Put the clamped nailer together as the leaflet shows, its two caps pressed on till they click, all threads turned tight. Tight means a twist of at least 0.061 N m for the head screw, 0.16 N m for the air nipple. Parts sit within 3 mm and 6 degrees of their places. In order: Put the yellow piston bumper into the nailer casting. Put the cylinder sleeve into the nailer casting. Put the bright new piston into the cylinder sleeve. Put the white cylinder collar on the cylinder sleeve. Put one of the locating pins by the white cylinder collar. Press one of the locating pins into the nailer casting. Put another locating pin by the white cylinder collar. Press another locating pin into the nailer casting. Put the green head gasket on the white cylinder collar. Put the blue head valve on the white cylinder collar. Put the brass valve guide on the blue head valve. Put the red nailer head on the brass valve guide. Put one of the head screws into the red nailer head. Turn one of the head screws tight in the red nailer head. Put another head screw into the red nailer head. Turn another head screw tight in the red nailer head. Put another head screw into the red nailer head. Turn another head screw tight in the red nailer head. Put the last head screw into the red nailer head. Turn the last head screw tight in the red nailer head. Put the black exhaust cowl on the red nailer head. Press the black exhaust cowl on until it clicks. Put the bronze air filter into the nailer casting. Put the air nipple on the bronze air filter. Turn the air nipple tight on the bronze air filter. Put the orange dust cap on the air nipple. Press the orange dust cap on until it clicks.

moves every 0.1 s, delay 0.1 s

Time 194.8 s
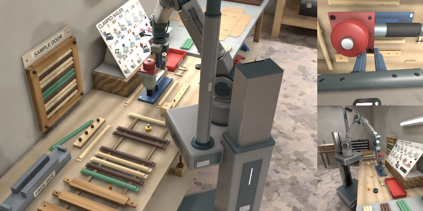C536 R500751668500600500536500593017e521636603

R501500503500447500500e513496509
R500500503500442500500
R499500502500442500500
R499500502500443500500
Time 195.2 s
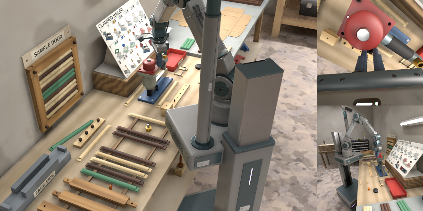C536 R500751669500600500464500593012e525635607

R498499502500443500500e511498508
R498499501500450500488
R500500500500489500500
R502500499500531501500
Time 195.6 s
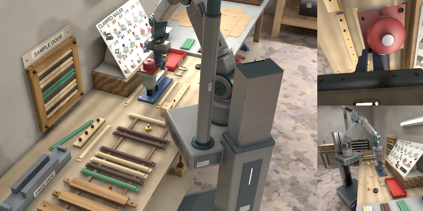C536 R500751669500600500413500550007e530634611

R502500498500553500500e488501490
R502500498500558500500
R501500498500558500500
R501500498500557500500e485504489
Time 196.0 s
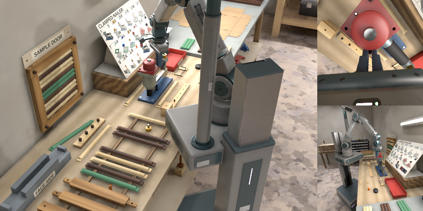C536 R500751668500600500465500594007e527635608

R500500498500557500500
R500500499500550499510
R500500500500512500506
R501500502500469500500e507498505
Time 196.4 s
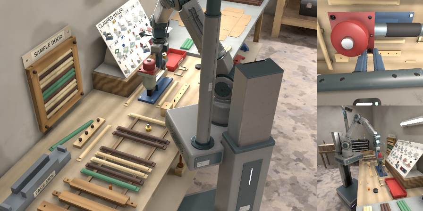C536 R500751668500600500536500593017e521636603

R501500502500447500500
R500500502500442500500
R499500502500442500500
R499500502500443500500e512498510
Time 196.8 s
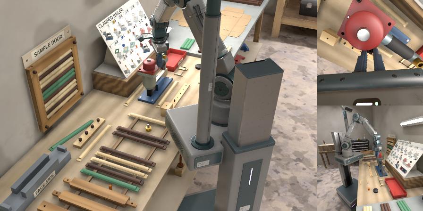C536 R500751669500600500464500593013e525635607

R498500502500443500500
R498499501500450500487
R500499501500489500500
R502499499500531500500e492500493
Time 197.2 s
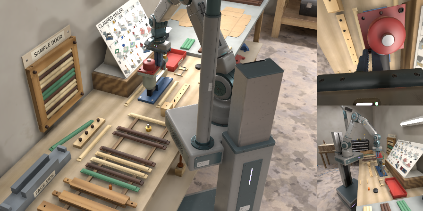C536 R500751669500600500411500546007e530634611

R502499498500553500500
R502499498500558500500
R501499498500558500500
R501499498500557500500e485504488
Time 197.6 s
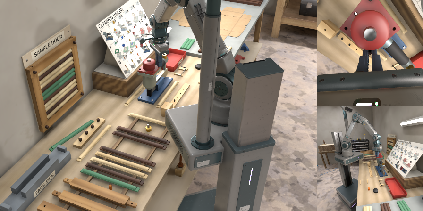C536 R500751668500600500465500594007e527635608

R500499498500557500500
R500499499500550500510
R500499500500512500506
R501500501500469500500
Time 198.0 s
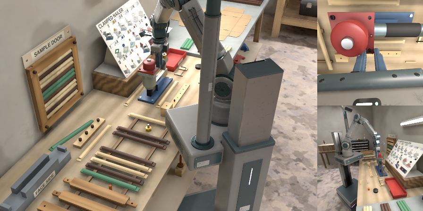C536 R500751668500600500536500593016e521636603

R501500502500447500500e511497509
R500500503500443500500
R499500502500442500500
R499500502500442500500
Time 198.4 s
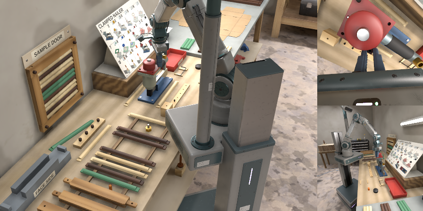C536 R500751669500600500464500593013e525635606

R499500502500443500500
R498500501501450500487
R499500500501487500500e501499500
R501500499500528500500
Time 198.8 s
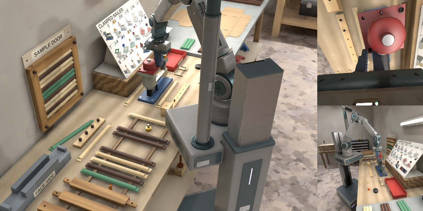C536 R500751669500600500411500545007e531634611

R502500498500550500500
R502500498500554500500e487502489
R501499498500554500500
R501499498500554500500
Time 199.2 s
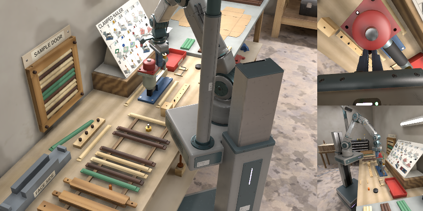C536 R500751669500600500460500592007e527635608

R500499498500554500500
R500499498500551500500e485505489
R499499499500533500500
hold
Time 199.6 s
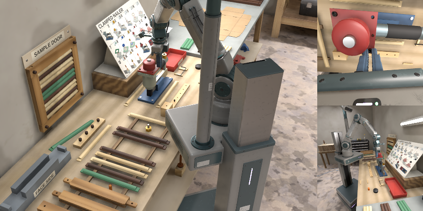C536 R500751668500600500532500595007e521636604

R500499501
hold
R500499501500496501510
R500499502500478501505
R500499503500458500500
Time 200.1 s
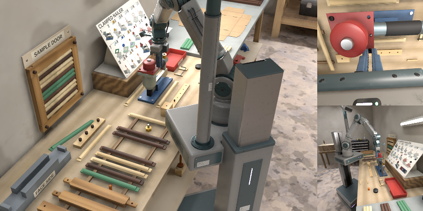C536 R500751668500600500535500594009e520636603

R500500502500448500500
R500500502500446500500e512497509
R500500502500446500500
R499500502500446500500
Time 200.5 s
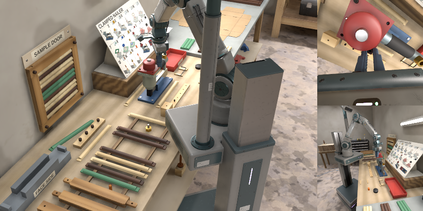C536 R500751669500600500469500595012e526635607

R499500502500446501500
R499500501500453501488
R500500500500491500500e500500499
R501500498500532500500
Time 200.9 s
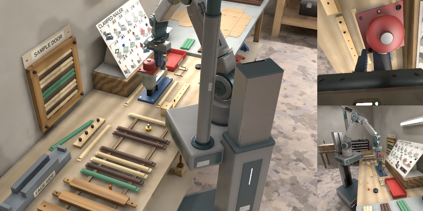C536 R500751669500600500412500548008e531634611

R502500498500553500500
R501500497500557500500
R501500497500558500500e484503488
R500500498500558500500
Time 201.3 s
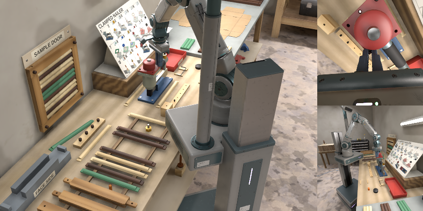C536 R500751669500600500455500589007e527635608

R500500498500557500500
R499500499500550500510
R499500500500511500506
R500500501500469500500e506498506
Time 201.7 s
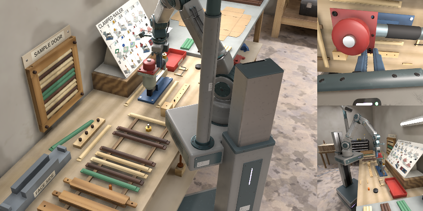C536 R500751668500600500533500595017e521636603

R501500503500447500500
R500500503500443500500
R500500502500442500500
R499499502500442500500e512498509
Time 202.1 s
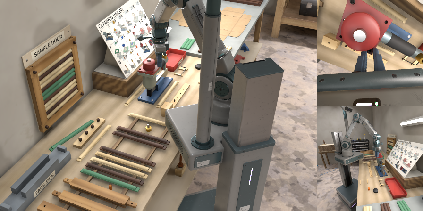C536 R500751669500600500474500597013e525635607

R498499501500443500500
R498500501500451500487
R500500501500489500500
R502500500500530500500
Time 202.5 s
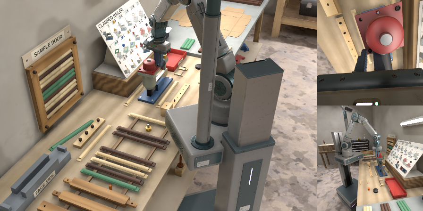C536 R500751669500600500413500549007e530634611

R502500499500553500500e487502489
R502500498500558500500
R502500498500558499500
R501500498500558499500
